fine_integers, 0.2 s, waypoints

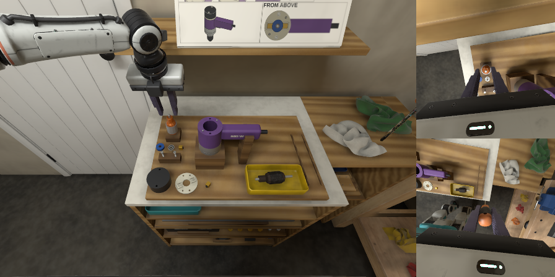R 403 -373 391, 0 0 -100, 0 -100 0, 33. L 577 125 151, 21 0 -98, 0 -100 0, 33. Base. Head 0 52. Camera 145 0 562, 62 0 -79, 0 -100 0
40327,-37335,39064,31414,-22,12,3254,57668,12488,15060,31217,-66,3317,3343,0,0,0,16,9075

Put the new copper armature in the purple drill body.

40329,-37316,39083,31377,73,-7,9,57536,12501,12185,31215,-66,3318,3343,2,6,3,21,9054
